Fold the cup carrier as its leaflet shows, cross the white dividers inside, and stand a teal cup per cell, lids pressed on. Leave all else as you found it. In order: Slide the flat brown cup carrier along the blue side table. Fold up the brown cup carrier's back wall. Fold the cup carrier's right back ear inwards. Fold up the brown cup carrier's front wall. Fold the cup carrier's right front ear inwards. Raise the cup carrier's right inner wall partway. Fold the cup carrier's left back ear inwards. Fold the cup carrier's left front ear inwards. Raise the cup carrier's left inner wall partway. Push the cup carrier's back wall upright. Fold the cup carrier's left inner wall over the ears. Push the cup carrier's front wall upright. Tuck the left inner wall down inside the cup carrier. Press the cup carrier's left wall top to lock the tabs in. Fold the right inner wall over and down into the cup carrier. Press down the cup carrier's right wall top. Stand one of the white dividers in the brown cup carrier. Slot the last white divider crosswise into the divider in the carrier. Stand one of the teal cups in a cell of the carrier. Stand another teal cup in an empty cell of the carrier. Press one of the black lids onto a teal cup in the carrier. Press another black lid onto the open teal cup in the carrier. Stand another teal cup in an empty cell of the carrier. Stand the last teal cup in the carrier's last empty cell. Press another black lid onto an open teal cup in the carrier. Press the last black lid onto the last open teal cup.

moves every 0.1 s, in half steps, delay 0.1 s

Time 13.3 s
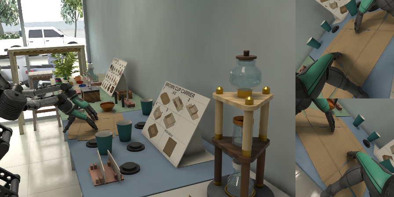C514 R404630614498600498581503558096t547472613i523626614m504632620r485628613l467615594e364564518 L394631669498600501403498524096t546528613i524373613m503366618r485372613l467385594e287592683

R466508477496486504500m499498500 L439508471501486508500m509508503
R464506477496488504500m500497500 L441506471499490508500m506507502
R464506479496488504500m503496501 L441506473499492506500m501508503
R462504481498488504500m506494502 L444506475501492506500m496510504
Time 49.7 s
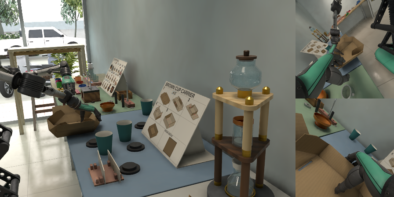C514 R415627643515599509585483550074t514491624i524581627m502579628r485573623l468587610e377553548 L370601696506598484466517592047t515466624i521404626m504404625r487404622l473407608e282569711

Ri500487499m501488499r502489499l501496501
Rm501488498r502489499l502494501
Rm500488498r502489498
hold
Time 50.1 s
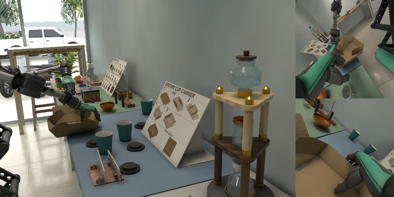C514 R415627643515598509585482550061t514491624i524572626m503562626r487558621l470580611e377553547 L370601696506598484466517592047t515466624i521404626m504404625r487404622l473406607e282569711

Ri500494499m501489497r501493498l500498500
Ri500493499m501491498
R495522494501500494500i500492499r500495499l500498499 L502496500
R495520492505502488500i499492499m500496499r500494499l501498499 L500490502498500498500
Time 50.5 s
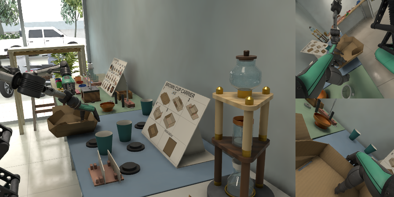C514 R415627643515598509585482550053t514492624i524566626m504554624r488554620l470578611e377553547 L370600696506598484466517592047t515466624i521404626m504404625r487404622l473406607e282569711

R493516493509502483500i499493498m500495498r501493498l501497499 L498486502496500498500
R493516491510500481500i499494498m500494498l502495499 L498492500
R493516491512500479500
R493516491512500479500
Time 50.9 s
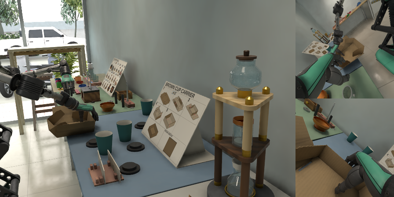C514 R415625643524596515583472548048t513492624i523558623m504551624r488550620l472573610e376555544 L369598696506598482466519592047t515466624i521404626m504404625r487404622l473406607e282569711

R495518492510502481500
hold
Ll499497499
hold
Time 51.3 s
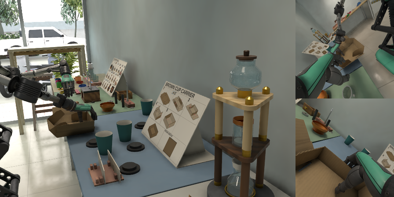C514 R414625643529594518581466547047t513492624i523557623m504551624r488550620l472572610e375557543 L369598696506598482466519592047t515466624i521404626m504404625r487404622l473406607e282569711

hold
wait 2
L504502502
L506502501
hold
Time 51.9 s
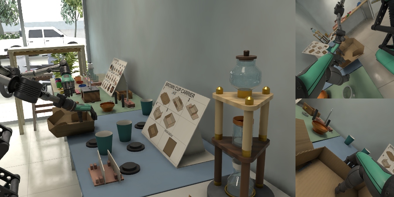C514 R414625643529594518581466547047t513492624i523557623m504551624r488550620l472572610e375557543 L369599696507598482466519592047t515466624i521404626m504404625r487404622l472403606e282569711

hold
L492538501502498500500
L484572497
L491572489500498502500
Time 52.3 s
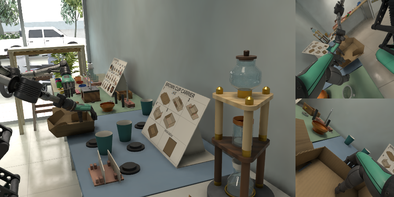C514 R414625643529594518581466547047t513492624i523557623m504551624r488550620l472572610e375557543 L368604696507598483465518592047t515466624i521404626m504404625r487404622l472403606e279571710

L506550477498498500500
L517518462494500497500
L520492452488500495500
L523484446486500495500m500497501
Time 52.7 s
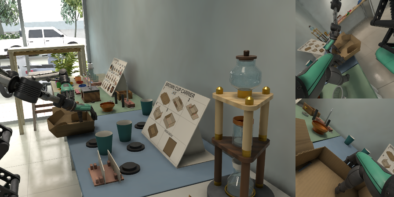C514 R414625643529594518581466547047t513492624i523557623m504551624r488550620l472572610e375557543 L369611690508597479465522591046t515466624i521404626m504406625r487404622l472403606e280574707

L525488444486500495500m500496501
R500524496 L525496442486500495500m500496501
L525504442486500495500
L524510448484500495500m500501500
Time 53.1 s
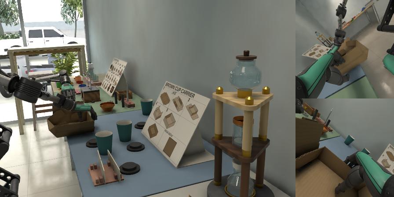C514 R414625643529594518581466547047t513492624i523557623m504551624r488550620l472572610e375557543 L374609677512594468466534588048t515466624i521404626m504401626r487404622l472403606e282579702

L520514454483500493500m501504499
L518522458481500492500m500505498
L517528460481500492500m500505498
L517534462488500495500i500498499m500501500
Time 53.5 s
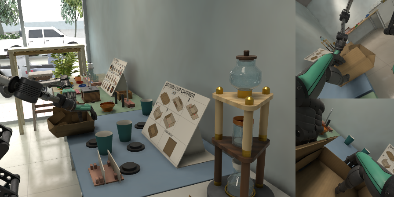C514 R414625643529594518581466547047t513492624i523557623m504551624r488550620l472572610e375557543 L378612667517588455468548582045t515466624i521406626m504406625r487404622l472403606e284584696

L517536464i500496499m500498501
L512526477500500500500i501494498
Li501497499m500494501
L502506498i500501500m499493501
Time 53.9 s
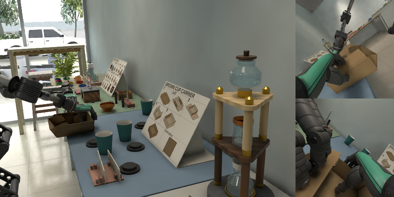C514 R414625643529594518581466547047t513492624i523557623m504551624r488550620l472572610e375557543 L380617661519585452469552580047t515466624i521402624m504407625r487404622l472403606e285586693

Lm499492501
R500520496501500492500t502502501m500501499r500502500l500498500 Li499502501m499494501
R502506496501498492500t501501500m500501500r500501500l500499500 Lm500497501
R506488497503498492500t500499500i500501500l500501500 Lm500502501
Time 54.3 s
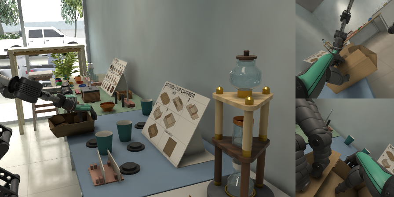C514 R414625643529594518581466548047t514493625i523557623m504552624r488551620l472571610e375557542 L380618661519585452469552580050t515466624i521403625m503399626r487404622l472403606e285586693

R519468506t499497499i500502500l500503500e506484497 Li500501500m501508500
R527448512t499496499i500506501m500504500r500504500l500506500e512472503 Lm500511500
R515428507t501495499i500519502m500516501r500512500l500516500e513464493
R490416495500498500500i499530502m500522501r500524501l500520498e512458477 Lm500508500
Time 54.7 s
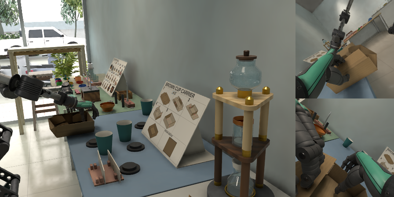C514 R418617644532593519580463548052t513490624i523561624m504554624r488553620l472575610e377551542 L381618660519585451469552580048t515466624i521404625m504401625r487404622l472403606e285586693

R448436478496498504500i498531502m500532501r499536501l500519495e505468467
R408470464493500511500t501499500i498523500m500532500r500530502l500512495e499486464
R388490456493500513500i499512499m500524500r500519501l500508496e495496466
R384500454491500513500i500507499m500515499r500514499e494502472
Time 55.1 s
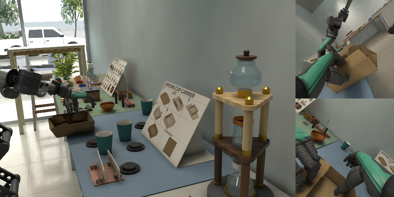C514 R404605638527595517581468549091t515487623i521596626m504591626r488590622l473595607e377547534 L381617661519585451469552580047t515466624i521404625m504404625r487404622l472403606e285586693

R382504454491500513500r500510499e494506478
R384506454491500513500i500502500e493510487
R390516457491500513500r500503500e493518493
R404532462491500513500e492526499
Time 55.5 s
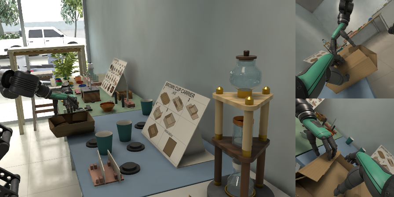C514 R379606629519597512583477550096t515488623i522601625m504601625r488601622l473597606e376549530 L381617661519585451469552580047t515466624i521404625m504404625r487404622l472403606e285586693

R442564477e488534505
R481582494e487536509
R513556507e495518507
R529516513
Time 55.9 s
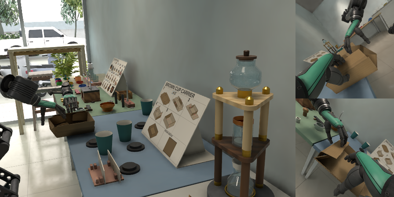C514 R368620625515598509584483551096t515488623i521601625m504601625r488602622l473597606e374555532 L381617661519585452469552580047t515466624i521404625m504404625r487404622l472403606e285586693

R535496515
R533494513t500502500
R531494511t500503501
R529496512
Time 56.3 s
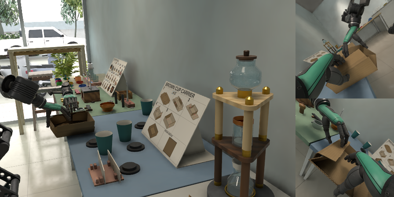C514 R376619628515599509584483551096t515487623i521601625m504601625r488602622l473597606e375554532 L381617661519585451469552580047t515466624i521404625m504404625r487404622l472403606e285586693

R521498506t500504502
Rt500506502
Rt500508502
Rt500509503
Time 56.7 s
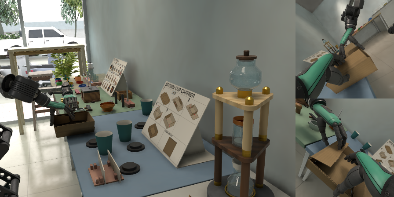C514 R379618629514599509584483551096t515486622i521601625m504601625r488602622l473597606e375553532 L381618661519585452469552580046t515466624i521404625m504405625r487404622l472403606e285586693

hold
R502502502t499507502
Ri500499500m500498500r500499500l499498501
R494482497500496500500t500501500i500493500m500493500r500493500l499493503e503486494
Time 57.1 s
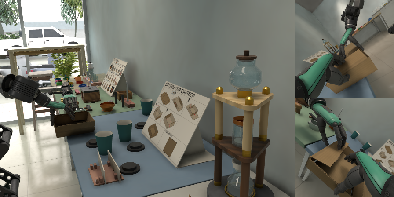C514 R379618629515599509584483551096t515490624i521601626m504601625r488602622l473598606e375553532 L381618661519585452469552580046t515466624i521404625m504405625r487404622l472403606e285586693

R483454489500490500500t501498500i500488500m500487501r500488500l500488503e506470481
R491452489496472502500i500489500m500488500r500488500l500488502
R509474493492452503500i500489500m500488500r500488500l500489500
R524488496492442503500i500489500m500488500r500488500
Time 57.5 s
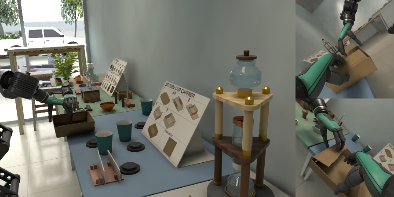C514 R377611627512599509576485564084t515489624i521589626m504588625r488589622l473583611e376545526 L381618661519585451469552580046t515466624i521404625m504405625r487404622l472403606e285586693

R528494496492438505500i500489500m500488500r500488500l499493499e499444464
R528494496492438505500i500489500m500488500r500488500l499496500e504434480
R528492496492438505500t500506502i500499500m500500499r500494500l500499500e506434495
R526492498494444505500t500520503i499495499m500499499r500496500l500499500e509434511
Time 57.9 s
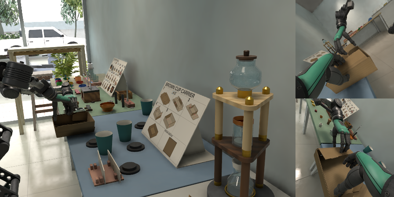C514 R382610626506600506539492592071t515489623i521575626m504574625r488575622l472575609e376532521 L381618661519585452469552580046t515466624i521404625m504405625r487404622l472403606e285586693

R524490498496452504500t500506501i500496500m500497500r500497500l500497500
R522494498494458503500t500506500m500496501e508456525
R522494500494458501500t500503498i500497500m500496500e503500510
R520502498494456503500t500507499i500498500m500498500e500542500
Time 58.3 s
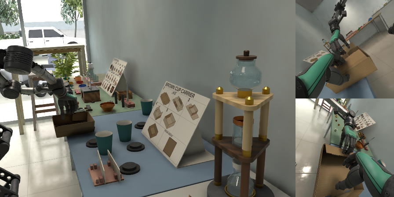C514 R388608626503600503505497600057t515500625i521571626m504572625r488571622l472573609e378524525 L381618661519585452469552580046t515466625i521404625m504405625r487404622l472403606e285586693

R516512497496458504500t500508499
R512538497496462504500t500510500
R510558499496472502500t500513500
R504574500498486500500t500514500
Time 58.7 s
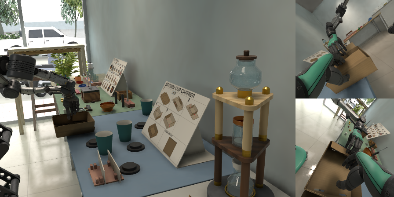C514 R391615625499600499474501597042t515513625i521570626m504570625r488571622l472572609e378535529 L381618661519585452469552580046t515466625i521404625m504406625r487404622l472403606e285585693

R500574500t500513498i500494498m500497499
R500562498t500502500i500500499m500499500e499528516
R500546500t500501500 L500508500506500503500
R500538500t501512498i500496500m500498500 L503524494523500510500
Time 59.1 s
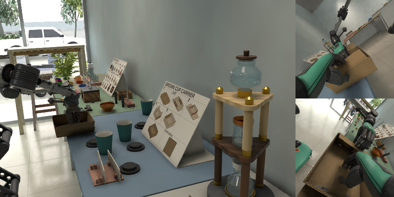C514 R391629625500600499472501596032t515522624i521568624m504569625r488571622l472572609e378543532 L381618660519586453469551580046t515466625i521404625m504405625r487404622l472403606e286586693

R500528500t500501500i500502501m500501500 L505538490533502513500
R498528496t499505499i500501500m500501500 L505546492531502513500
Rt499511498i500499500m500499500 L504544498523500510500
Rt500514498i500497500 L504528502
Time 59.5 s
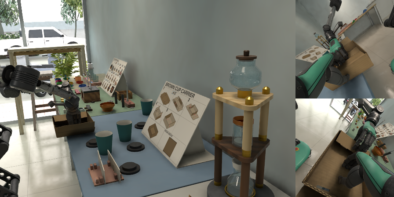C514 R391629625500600499473501596031t516522624i521567624m504568624r488571622l472572609e378543533 L381626659512595471466531589045t515466624i521404625m504408625r487404622l472403606e288584693

R498528496t500516497i500495500m500498500
hold
Rt500510498i500497500
Rt500499501i500502501m500502501 L502506502i500508500m500510500r500508500l500506503
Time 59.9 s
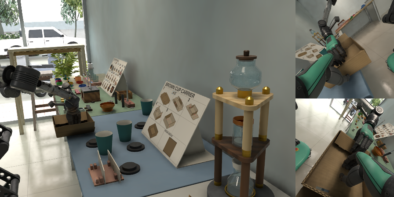C514 R391630626500600500473500596013t516536621i521563623m504565624r488571622l472572609e378544533 L381627659512595472466531589045t515466624i521404625m504408625r487404622l472403606e288584694

Rt499487503i500509502m500507502 Li501517501m500513501r500517500l497504502
Rt499486503i500510502m500508502 Li501517501r500517500l497504502
Rt498484504i500511503m500508503 Li500517500r500515500l498502501
Rt498483504i500511503m500508503 Lt501498499i500517499m500506500r500513499l500501500
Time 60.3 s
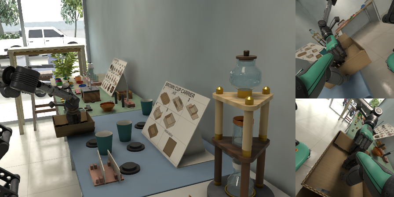C514 R391630626500600501473499596017t516534622i521565623m504567624r488571622l472572609e378544532 L381627659511595472466530589034t515467625i521417626m504418626r487419622l470408608e288584693

Rt498481503i500511503m500508503 Lt501496498i500517498m500506500r500514498
Rt498481503i500512503 Lt501497498i500517497m500506499r500515497l499498499
Rt498481502i500512502 L503500506500500502500t501496498i499516497r501514497l498495498
Rt499483502 Lt502493497i499512497r501510497
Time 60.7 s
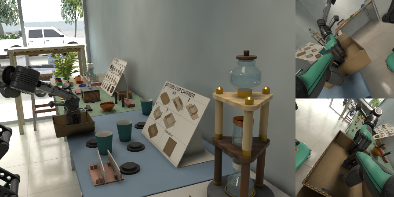C514 R391629626500600501473499596029t515526624i521568625m504571625r488571622l472572609e378544533 L381628659511596473466529589023t515466623i522430625m504425625r487431621l471411609e289584693

Lt503490496i499508497r502504498
Ri499509501
hold
Rt500493501i499506501m500502501 Lt500501503i500493501r499491501
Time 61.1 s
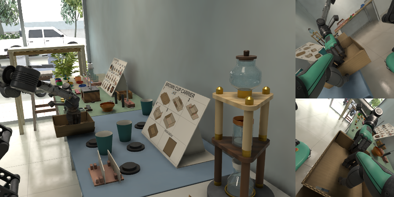C514 R391629626500600500472500596041t514517625i521573626m504572626r488571622l472572609e378543533 L381628659510596473466529589021t515465622i521431625m504426625r488431621l470409609e289584693

Rt501496501i499504501 L500498504502500502500t500500504i500491501r497488502
Rt501500501i500502501m499501501 L502496502514500505500t500499503i500489501r496485502
Rt502502500i500500501 L504498498529500512500t500498502i500495501m500503500r498494501
Rt502503500i500499500m499500501 L506500495535500515500t500499500i500502500m500506499r501504500
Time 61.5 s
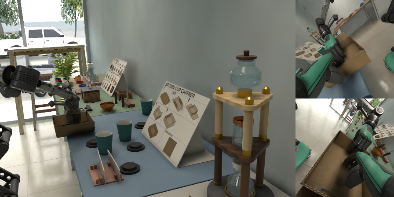C514 R391629626500600500472500596044t513515626i520576626m504572626r488571622l472572609e378543533 L381627659508598480465522591028t515465626i521421626m504424625r485418623l470409609e290583695

Rt502505500i500498500 L506500495535500515500t499502499i500507500m500508499r502509499
Rt503507499i500496499m500499500 L506502495535500513500t497514499i500507499m500508499r502508499
Rt503508499i501495499m500498500 L506502495535500513500t497514499m500508499
Rt503510499i501494499 L506502495535500515500t500501499
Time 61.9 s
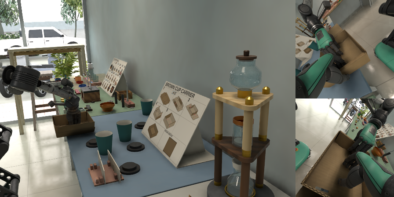C514 R391629626500600500472500596045t513515625i520576626m504573626r488571622l472572609e378543533 L381627659498600507465493593029t514472626i521426626m504429624r487426622l470409609e297580695

Rt503512499i501493499m500497500 L506502497533500515500t502492499i500501500
Rt504513499i500492499 L504504502521498510500t502490499
Rt504515498i500494499m500495499 L503506506508498503500
Rt504515499i500499500 Lt501496499
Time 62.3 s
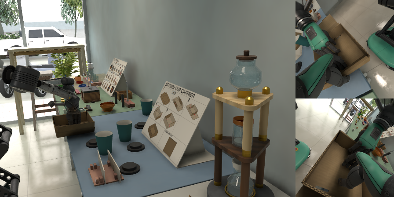C514 R392629626501600500472500596040t514517625i521569625m504574626r488571622l472572609e378543533 L381626658490596525465473590025t514469625i521428626m504430624r487427622l470409609e302578693

Rt504516498i500501500m500494500 Lt501494499
Rt504516498i500502500m500496500 L503508508500500502500t501501500i500503500m500498501r500503500l503503501
Rt504516497 L503506508i500506500r500505500l503506501
Rt504517497 L501506506r500505500
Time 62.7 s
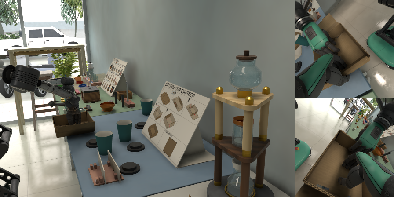C514 R392629625501600499473501596035t514519625i521569625m504569625r488571622l472572609e378543533 L381626658491596526466473590025t515469625i521428626m504429624r488428622l471410609e302578693

Rt504518497i499502501m500499500 L501504506t501492498i500504499m500501500r500505500l501508500
Ll500510499
L501502508r500502499l500515499
Rt502505499i500505502m501502501 Lt500494498i500505499m500502500r500503499l500512500
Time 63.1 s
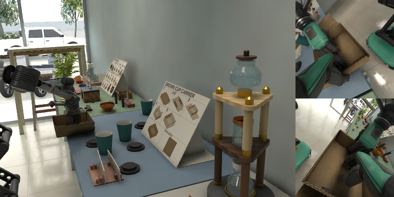C514 R392629626500600500472500596017t517534622i521566624m504566624r488571622l472572609e378544533 L381626658491596526466472590023t516467624i521428626m504428625r487431622l473422609e302578694

Rt499495502m501504502 L501500508m500503499
Rt497489502i500508503m501505502 L501500508i500507498m500504499r500503499
Rt497487502i500509503m500506502 L501500508t500494498
Rt496485503i500510503
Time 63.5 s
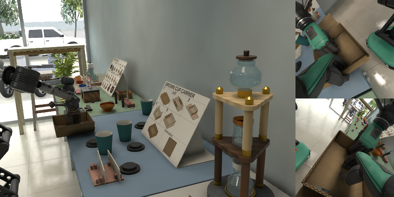C514 R391629626500600501473499596017t518534622i521565624m505566624r488571622l472572609e378544532 L381626658490596526466473590023t515465624i521428625m504427625r487430622l473432610e302578694

R502502502500500500500t497486502m499506502 L502502502
Rt497486502i500512502
Rt498490501m500502501 Lt500492498i499508499m500504499
Ri500502500m500498500 Lt501490497
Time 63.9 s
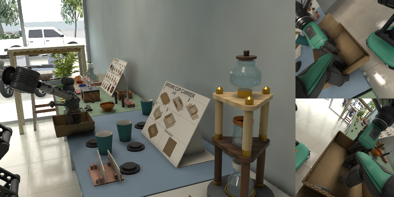C514 R392629626499600502473498596036t516522624i521575627m504572626r488571622l472572609e378544532 L381626658490596526466472590023t515466624i521429625m504428625r487431621l473432610e302578694

Rt498495501i501499500m500498499
R500508498i500495499 L500500502t501488496i500508498m500505499
R500516498t498498500i500494499 L498500504
R500522498 L499500506t501486495i500510498
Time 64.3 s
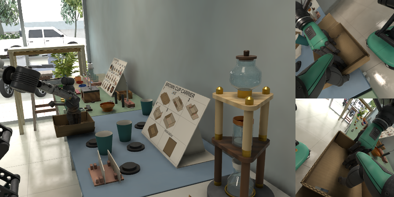C514 R392629626500600501473499596037t515520625i521573626m504570625r488571622l472572609e378544533 L381626658490596526466472590022t515466624i521429625m504428625r487431621l473432610e302578694

R500528496t498499500 L499498506
R499532494t498500500 L501498506t501485495i500511498m500507499r501503499
R499532494t497502500 L501496506
L501494506t502484494i500513497m501508498r501504499
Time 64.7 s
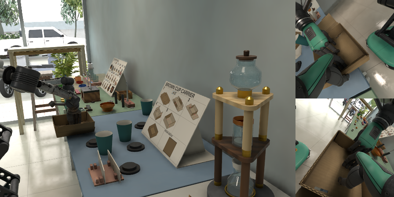C514 R392629627500600501473499596036t516519624i521570626m504570625r488571622l472572609e378544533 L381625659491596526466473590022t515464623i521428625m504427625r487431622l473432610e302578694

Rt497504501 L503494506t502483494i500514497m501509497
Rt497505501 L502492504t502483493i499515496
Ri500499499 L502490504t501482493i499516496m500510497
Rt497506500 L503490506t501481492m500510497r500505499
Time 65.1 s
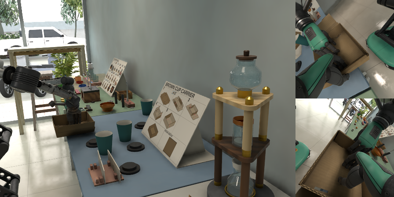C514 R392629627500600501473499596036t516520625i521571626m504570625r488571622l472572609e378544533 L381625659490596526466473590021t516463623i521428625m504427625r488431622l473432610e301577694

Rt497507499 Lt502480492i500517496m500511497
Rt496507499 L505492506
Rt496508499i499498500 Lt502479490i500518495r500506498
Lt502478490i499518495m501511496l500501500
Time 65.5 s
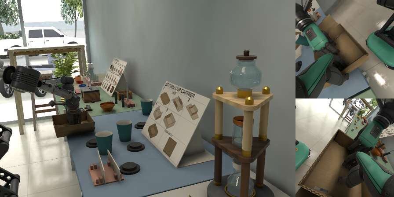C514 R392629627500600500473500596036t516520625i521570625m504570625r488571622l472572609e378544533 L380624659490596526466472590018t515462623i521429626m504429625r488432622l473432610e302577694

Rt496509499 Lt502477490i499519495
Rt496510499
Rt496511499i500498501m500500501 Lt503477489i500519494m500510496r501505499
Rt496512498 L506492499t503477489i500519494m500510497l500501500
